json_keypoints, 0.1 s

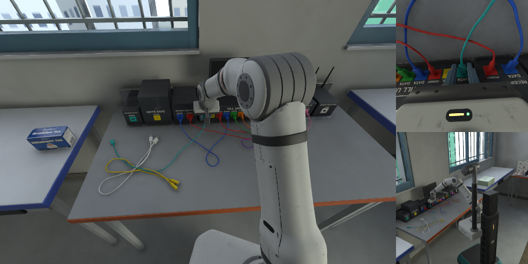R 616 332 52, 35 14 -93, -36 93 0, 25. Base. Head 17 46. Camera 1 174 603, 66 21 -72, 30 -95 0
{"arm": {"points": [573.5, 315.4, 163.1, 624.1, 310.9, 52.1, 608.0, 352.6, 52.1]}, "base": [0.0, 0.0, 0.000], "head": [0.304, 0.800]}

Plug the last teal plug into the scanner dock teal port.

{"arm": {"points": [570.7, 314.5, 170.8, 622.4, 307.2, 59.8, 604.2, 354.5, 59.8]}}
